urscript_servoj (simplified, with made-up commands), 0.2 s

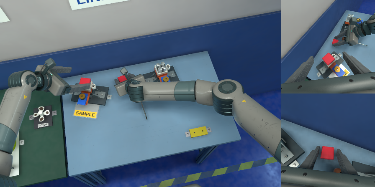R joints 67 -9 -99 56 -152 55 77, 775 194 18, 68 16 -72, 23 -97 0, 60. L joints 71 61 -73 83 -73 57 -43, 720 380 199, 37 -53 -76, -82 -57 0, 104. Torso joints 762. Base. Camera 154 213 1123, 43 -7 -90, -22 -98 -3
right: servoj([1.1682, -0.1615, -1.7204, 0.9754, -2.6565, 0.9557, 1.3362])
right: rq_move(134)
left: servoj([1.2348, 1.0714, -1.2675, 1.4478, -1.2744, 0.9983, -0.7532])
left: rq_move(47)
set_torso([0.762])
set_base([0.000, 0.000, 0.0000])

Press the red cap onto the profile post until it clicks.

right: servoj([1.1693, -0.1623, -1.7198, 0.9747, -2.6538, 0.9569, 1.3338])
right: rq_move(186)
set_base([0.000, 0.000, -0.0003])
